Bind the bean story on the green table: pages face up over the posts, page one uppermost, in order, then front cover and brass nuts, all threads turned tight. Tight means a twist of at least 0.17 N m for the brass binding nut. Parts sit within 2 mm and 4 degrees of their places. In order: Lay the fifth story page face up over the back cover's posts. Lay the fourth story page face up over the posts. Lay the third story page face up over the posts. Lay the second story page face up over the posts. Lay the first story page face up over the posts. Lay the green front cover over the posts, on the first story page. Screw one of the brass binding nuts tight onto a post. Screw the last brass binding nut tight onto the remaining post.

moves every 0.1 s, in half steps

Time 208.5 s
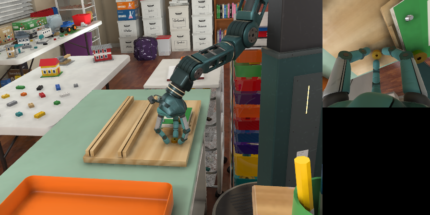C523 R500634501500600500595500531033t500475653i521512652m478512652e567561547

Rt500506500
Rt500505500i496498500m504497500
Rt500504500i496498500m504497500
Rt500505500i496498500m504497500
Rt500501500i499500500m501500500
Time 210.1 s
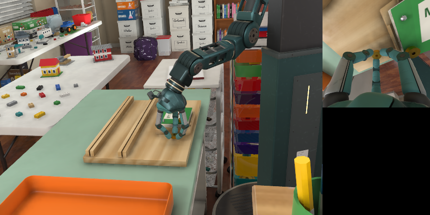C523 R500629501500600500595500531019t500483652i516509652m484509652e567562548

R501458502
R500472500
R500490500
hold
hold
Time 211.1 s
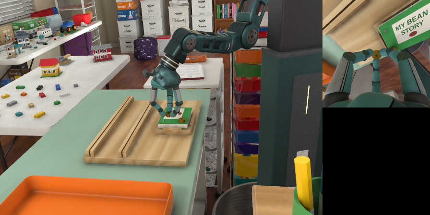C523 R496613511499600500595501531019t500483652i516509652m484509652e568563552

R468516580499502498500
R477536557
R488542529
R497528509
R501510502
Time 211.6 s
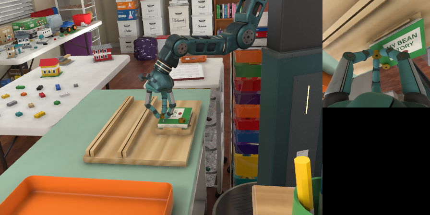C523 R492620522500600499595500530019t500483652i516509652m484509652e567565558

hold
hold
R499502498
R499504498
R499506498
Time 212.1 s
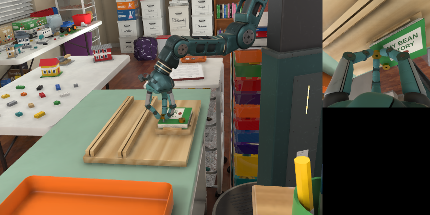C523 R492621522500600500595500530019t500483652i516509652m484509652e567565558

R502508499
R502508499
R501508502
hold
R500504500
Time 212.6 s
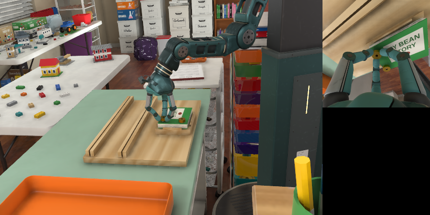C523 R492623522500600500595500530019t500483652i516509652m484509652e567565558

hold
hold
hold
R500500500500542500500
R502500499502584499500
R502500499503606501500
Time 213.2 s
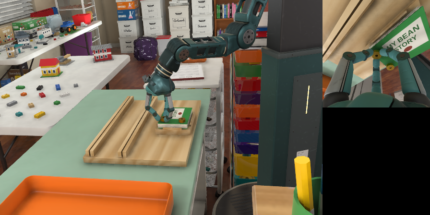C523 R492623522501600500600499501019t500483652i516509652m484509652e566564555

R500500500501610502500
R500500500500614500500
R499500498500616500500i490493495
R499500498502616499500i490493495
R499500498502612499500t500507497i492494496m508495496
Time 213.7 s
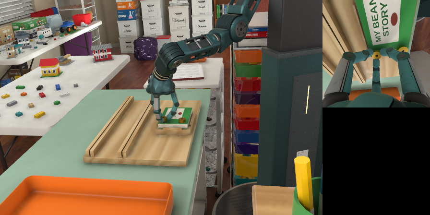C523 R492623522500600500553500415019t500483652i516509652m485509652e555553544

R499498498502586499500t500503499i496497498m504498498
R500498500500548500500t500499500i501500500m499500500
R499500498499488498500t500499500m499501500
R501500497499430498500t500498500i501501500m498501500
R502500499500398500500t500498500i501501500m498501500
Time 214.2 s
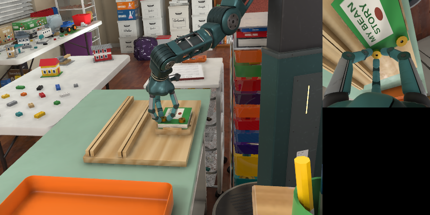C523 R492623521500600500537500407023t500480653i519511653m483510652e551549541

R503500501500388500500m498501500
R501500502500386500500t500499499
R501500502500386500500t500502500i499499500m501500500
R501500502498388501500t500505500i495497500m504498500
R499500503498390501500
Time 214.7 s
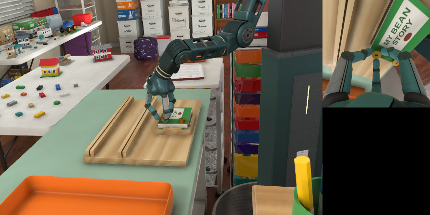C523 R492623521501600500599499484024t500480653i518511653m483510652e565563553

R499500503499412503500t500500499i499500500m504498500
R499502503501446502500t500503499i496498498m503498499
R500502500500498500500t500506497i492496496m507496496
R500502500499556498500t500509497i489494495m510494494
R501502502500594500500t500506497i492495496m508495495
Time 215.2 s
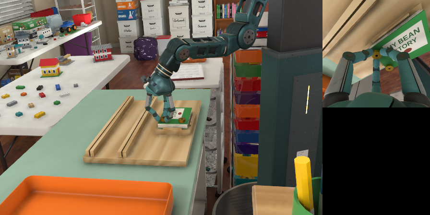C523 R492623522500600500600500509020t500482652i516509653m484509652e567564556

R500500500502610499500i491495496m508495496
R502500499502614499500t500507497i491495495m510494495
R501500497500616500500t500508497i490494495
R499500498501616502500i489494494m511493494
R499500498500614500500i489494495
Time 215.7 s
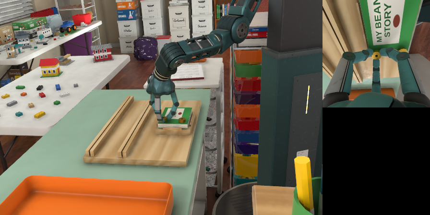C523 R492623522500600500560500420019t500483652i516509652m484509652e556555545

R499498498500598500500t500505498i494497497m506496497
R499498498500564500500t500501500i499500500m501500500
R499500498500514500500t500499500i501500500m499501500
R499500498499452498500t500498500i501501500m498501500
R502500499499406498500t500498500i501501500m498501500
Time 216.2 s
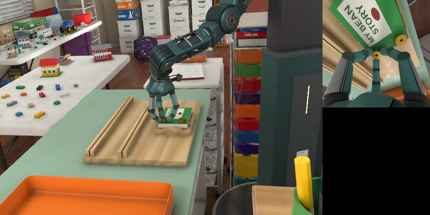C523 R492623522500600500530500405023t500481653i518510653m484510652e550548541

R503500501500388500500t500498499m498501500
R501500502500386500500i501501499
R501500502498386501500
R499500503498388501500t500504500i495497499m504498500
R499500503501388502500i496498500
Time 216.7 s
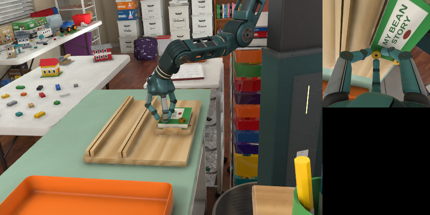C523 R492623522501600500597499476025t500479652i519511652m482510652e565562553

R498500501501400502500
R498500501498432501500t500501500i498499499m502499499
R498502501498476501500t500503498i494497497m506497497
R501502502500534500500t500506496i490494494m510494494
R501502502502582499500t500507496i489494494m511494494
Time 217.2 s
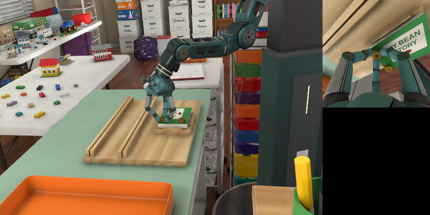C523 R492623522500600500599500516020t500482652i516510652m484509652e567564557

R500500500500606500500
R499498498500612500500
R499498498500614500500t500506498
R499500498500616500500
R499500498502616499500
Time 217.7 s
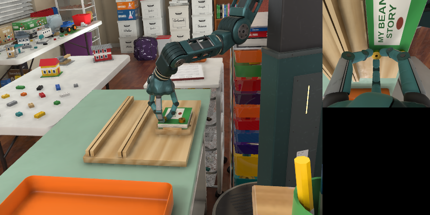C523 R492624522500600499566499425019t500482651i516509651m485509652e558556546

R499498498502610499500t500505498i493496497m507496497
R500498500502578499500t500502499i497499499m502499499
R500498500500538500500t500499500i501500500m499500500
R501498497500476500500t500498500m499501500
R501500497499426498500i501500500m499501500
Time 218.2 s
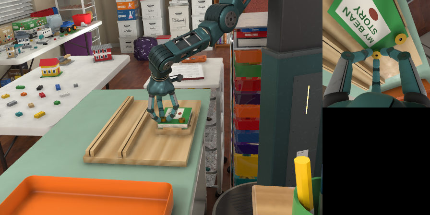C523 R492623522500600500523500403023t500480652i518510652m484509652e548546540

R503500501500396500500
R501500502500388500500
R501500502500386500500
R500500500500386500500t500498501
R501500502500388500500m503498501
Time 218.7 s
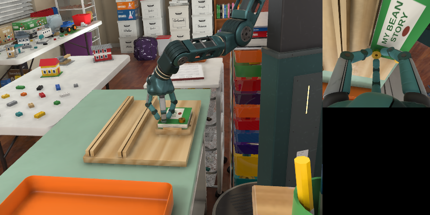C523 R492623521501600500594499467024t500480652i518511652m483510652e563561551

R501500502498390501500
R499500503499414503500m504498500
R499502503499450503500m505497499
R499502503500506500500t500503499i497498499m505497498
R499502503502562499500t500507497i493496497m509495495
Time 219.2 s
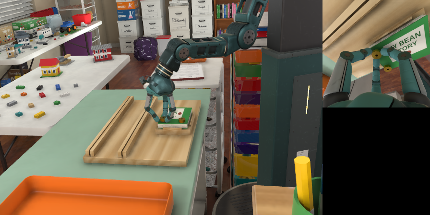C523 R492623522500600500598500522023t500478653i518510652m485509653e567565557

R500502500502596499500t500509496i489494495m512493493
R498500501500610500500
R498500501500614500500
R499500498501616502500
R499500498501616502500
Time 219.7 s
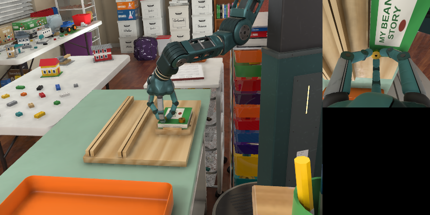C523 R492624522500600500574500432019t500481651i516509651m486508652e559557547

R499498498500614500500
R500498500500594500500t500503499i496498498m506497497
R500498500502560499500t500501500i499500500m500500501
R500498500502508499500t500499500i501500500m499501500
R500500500499448498500t500499500i501501500m499501500
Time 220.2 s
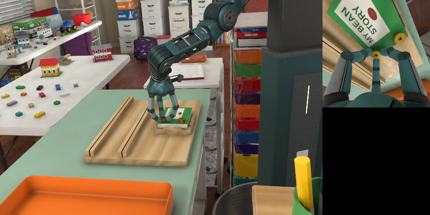C523 R492623522500600501518501402022t500480652i517510652m485509653e547544539

R502500499497408499500
R503500501500392500500
R501500502501386502500
R501500502500386500500
R501500502498386501500t500499501i498499501m504498500
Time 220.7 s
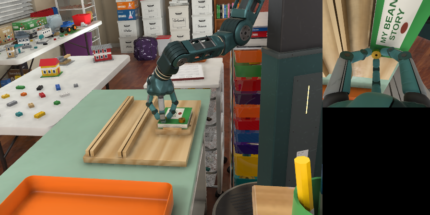C523 R492623521501600500590499457024t500479652i518511652m484509653e562560550

R499500503498388501500i501501501m505497500
R499500503499400503500
R498500504501432502500t500502499i497498499m503498498
R498502504500464500500t500506497i492495496m508496495
R499502503500484500500t500509496i488493494m512493492
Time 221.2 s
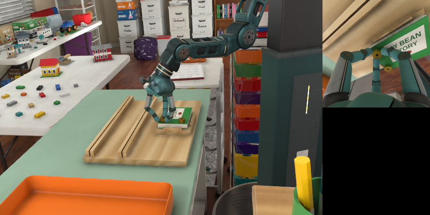C523 R492623521500600500596500528022t500480652i518511653m485508653e567565558

Rm512493493
hold
hold
R499500503501544497500
R499500503501586497500
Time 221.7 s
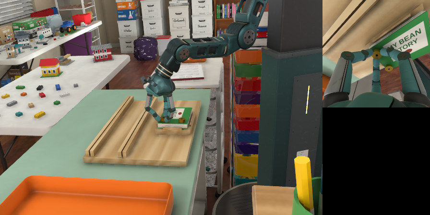C523 R492623522500600499599500511019t500482651i517510652m486508652e567565557

R498500501502608499500
R501500502502612499500
R501500502500614500500
R500500500501614502500
R500500500502614499500
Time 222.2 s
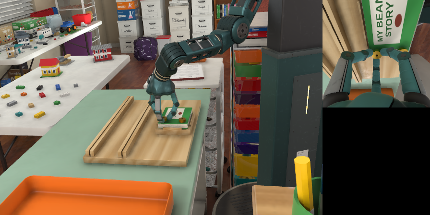C523 R492624522500600500561500421019t500482651i517510652m486508652e558556546

R500500500502612499500t500504498i491495496m510495495
R500500500502586499500t500502499i496498498m504498498
R502498499500548500500t500499500i501500500m499500500
R502498499500488500500m499501500
R502500499500434500500t500499500i501501500m499501500
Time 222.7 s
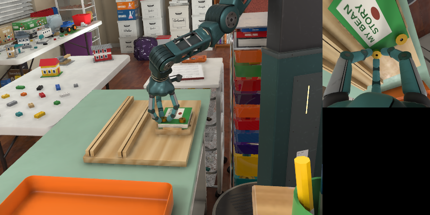C523 R492623522500600500528500404023t500480651i519511652m485509653e548546540

R503500501500402500500
R501500502500388500500
R501500502500386500500
R501500502500386500500t500498501
R501500502498388501500t500502502i497498501
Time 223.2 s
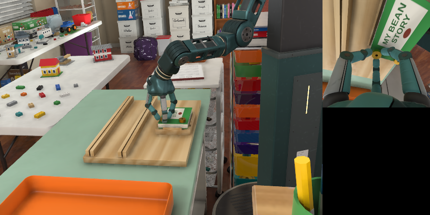C523 R492623521501600501596500473024t500479651i519511652m484509653e563561551

R499500503498392501500t500502501
R499500503498410501500t500504500i496498500
R498502501498440501500t500505500i501500500
R498502501500488500500t500501500i497499499m503499499
R500502500500546500500t500503499i493496497m507496497
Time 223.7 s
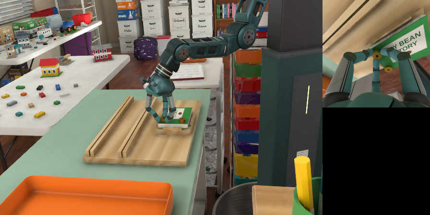C523 R492623522500600500598500520022t500483653i518510653m483510653e567564557

R503502501500590500500t500506496i488493494m512493494
R502502499500608500500t500508496i488493494m512493494
R499500498500614500500
R499500498500614500500
R499500498502616499500
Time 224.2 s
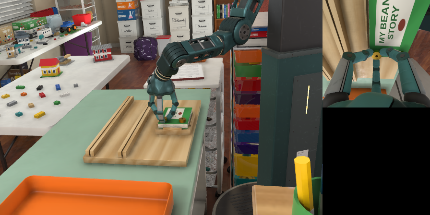C523 R492624522500600499571500430019t500483652i516509652m484509652e560558548

R499500498502614499500
R499498498502604499500t500505498i493496497m507496497
R499498498502574499500t500501499i498499499m502499499
R499498498500526500500t500499500i501500500m499500500
R499500498499466498500t500499500i501501500m498501500
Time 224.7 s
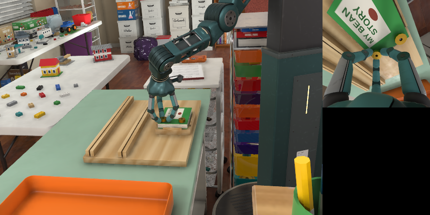C523 R492624522499600500520500402022t500481652i518510653m484509652e547544539

R502500499499418498500t500498500i501501500m498501500
R503500501500394500500t500498500i501501500m497502500
R503500501500388500500i501501499m498501500
R501500502500386500500
R501500502500386500500t500503500i497498500m502499500
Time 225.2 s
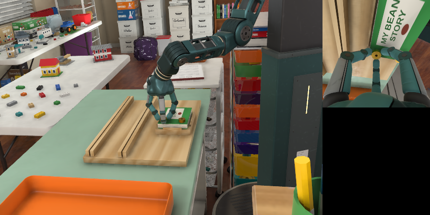C523 R492624522500600500592500461027t500479652i519511652m481511652e562560549

R501500502500390500500t500505500m504498500
R499500503498396501500t500505500
R498500501498422501500t500500499m504498500
R500502500501456502500t500503498i496498498m503498498
R503502501500512500500t500506497i492496496m507496496
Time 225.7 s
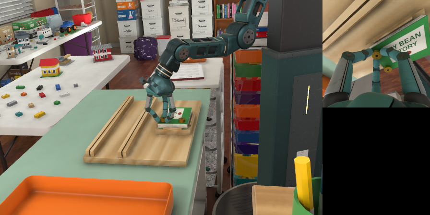C523 R492624522500600500597500526021t500482652i517510653m484509653e567564557

R501502502500566500500t500509496i488493494m510494494
R500500500500600500500t500509497i490494495
R500500500500610500500t500507497i491495496m508495496
R500500500500614500500t500508497i490494495m509495496
R499500498502616499500t500509496i489494494m510494495
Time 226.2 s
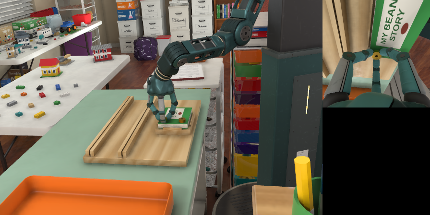C523 R492624522500600500579500439019t500483652i516509652m484509652e562560549

R499500498502614499500
R499500498500614500500i490494495
R499498498500592500500t500504499i495497498m505497498
R499498498500556500500t500499500i500500501m499500500
R501500497500502500500i501500500
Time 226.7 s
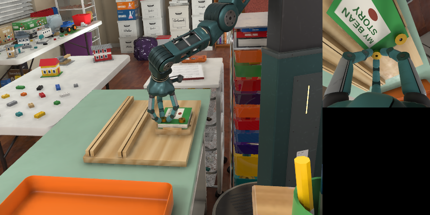C523 R492624522500600500515500401021t500482652i518510653m484509652e546544539

R501500497500446500500t500498500i501501500m498501500
R502500499499410498500t500498500i501501499m498501500
R501500502500392500500m498501500
R501500502500388500500
R501500502500386500500
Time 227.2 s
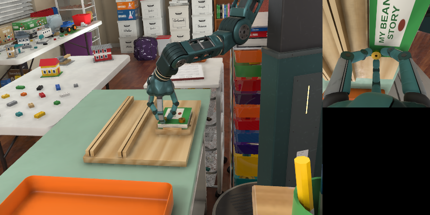C523 R492624522501600500585500448026t500479653i519511652m482510652e560558548

R501500502498386501500t500505500i497498500m503498500
R501500502498390501500
R499500503499402503500t500501500i496498500
R498500501501432502500t500502499i499499500m501500500
Rt500505498i495497498m505497498
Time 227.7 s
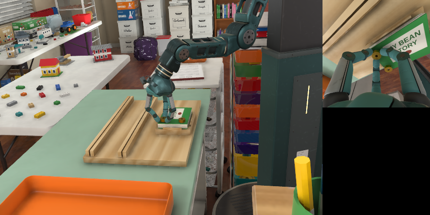C523 R492624522500600500597500525022t500481653i517510653m483510653e567564557

R500502500500528500500t500509496i491495495m509495495
R501502502499578498500i490494495m510494495
R503502501500604500500
R500500500500612500500t500508497i490494495m510494495
R500500500500614500500
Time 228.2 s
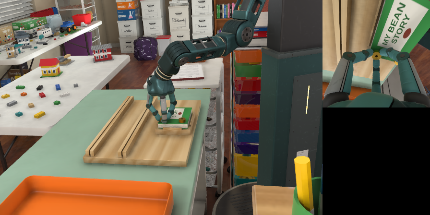C523 R492624522500600499587500451019t500483652i516509652m484509652e563561551

R499500498500616500500
R499500498502614499500m511494495
R499500498502608499500t500507497i491495496m509495496
R499498498500582500500t500503499i496498498m504498498
R499498498500546500500t500499500i501500500m499500500
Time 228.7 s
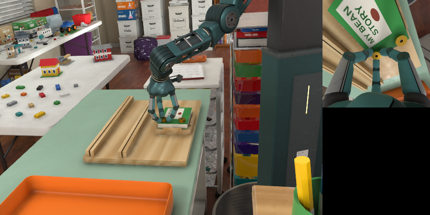C523 R492624522500600500517500402020t500482653i517510652m484509652e548546540

R499500498500490500500t500499500m499501500
R501500497499436498500t500498500i501501500m498501500
R502500499499404498500t500498500i501501500m498501500
R503500501498392501500m498501500
R501500502498388501500t500499499
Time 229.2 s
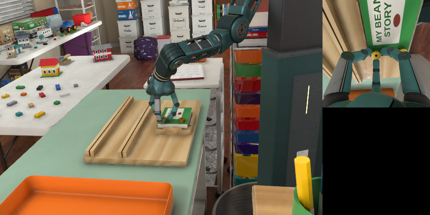C523 R492624522501600500575499434026t500479653i519511653m482511652e557556546

R501500502500386500500t500499500
R500500500501388502500t500501500i495497500m504498501
R499502503499392503500t500501500m504498500
R499500503498406501500t500501500m504498500
R498498501498436501500i500500499m505497500
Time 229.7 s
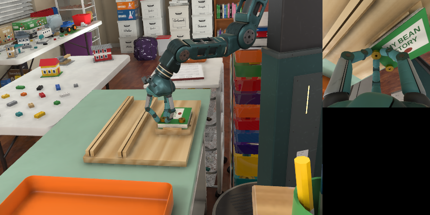C523 R492624522500600500598500521022t500479653i517510654m484509653e567564557

R498500501500466500500t500504499i495497497m504497498
Rt500507497i490494495m509495495
Rt500509496i486492493m512493493
R498500501500500500500
Rt500504498i491495496m508495496
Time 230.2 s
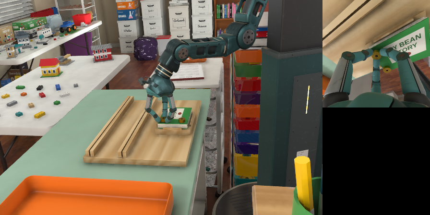C523 R492624522500600500595500530019t500482652i516509653m485509653e567565558

Rt500505498i491495496
R500500500500516500500t500506498i489494495m510494495
R500500500500554500500t500507497i488493494m512493494
R500500500500588500500t500506498i489494495m510494495
R500500500500606500500t500505498i491496496m508495496
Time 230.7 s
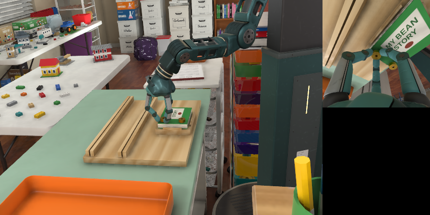C523 R492624522500600500599500487019t500482652i516509652m485509653e566564555

R500500500502614499500i490495495m509495495
R500500500502616499500t500507497i489494495m510494495
R500500500501614502500i488494494m511494494
R500500500501612502500i488494494
R499500498500604500500t500506498i491495496m508495496
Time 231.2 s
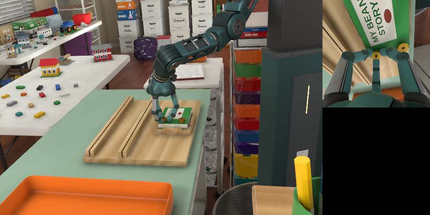C523 R492624522500600500540500408019t500482652i516509652m485509652e554552543

R500498500500576500500t500502499i497498499m503498499
R500498500500536500500t500499500i501500500m499500500
R500500500499478498500t500499500i501501500m499501500
R500500500499430498500t500498500i501501500m498501500
R503500501500400500500t500498500i501501500m498501500
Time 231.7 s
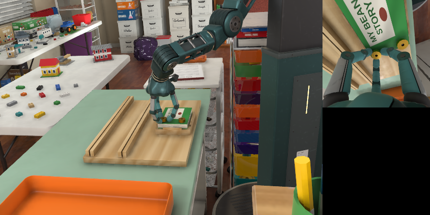C523 R492624522501600500547499412024t500479652i518511653m483510653e551550542

R503500501501390502500m498501500
R501500502501388502500m498501500
R498500501500386500500t500501500i498499499m501499500
R498500501500388500500t500505500i494497499m505497500
R501500502498394501500m505497500
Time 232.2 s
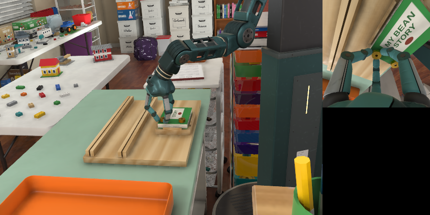C523 R492624522501600500600499494022t500480653i518510653m484509653e565563553

R501500502498412501500t500505500i499500500m505497500
R498500501499444503500t500502499i496498498m503498498
R498500501500494500500t500505497i492495496m507496496
R501502502502552499500t500505497i490494495m509495495
R500500500502592499500m509495495
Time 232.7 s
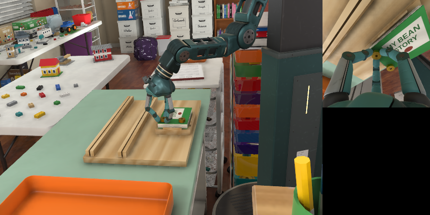C523 R492624522500600500600500501020t500482652i516509653m485509653e567564556

R500500500500608500500m509495495
R500500500500612500500t500507497i491495495m510494495
R500500500500616500500i490494495m511494495
R499500498501614502500t500508497i489494495m512493494
R499498498501612502500
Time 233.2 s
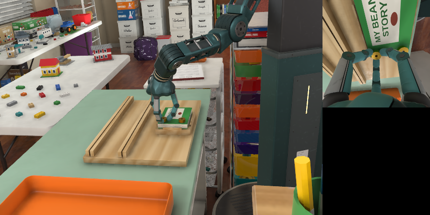C523 R492624522500600500553500415019t500482652i516509652m485509652e556555545

R499498498500598500500t500505498i493496497m508496496
R500498500500568500500t500501499i498499499m502499499
R500498500500526500500t500499500i501500500m499501500
R500500500499468498500t500498500i501501500m499501500
R502500499499422498500t500498500i501501500m498501500
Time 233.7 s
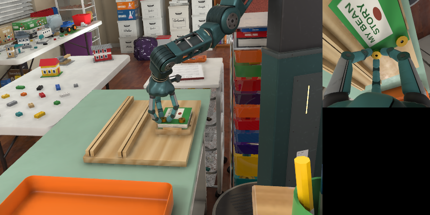C523 R492624522500600500533500406023t500480652i518510653m484509653e549547540

R503500501500398500500t500498500i501501500m498501500
R501500502500388500500m498501500
R500500500500386500500m498501500
R500500500498386501500t500502500i497498500m503499500
R501500502499390503500t500505500i495497500m505497500
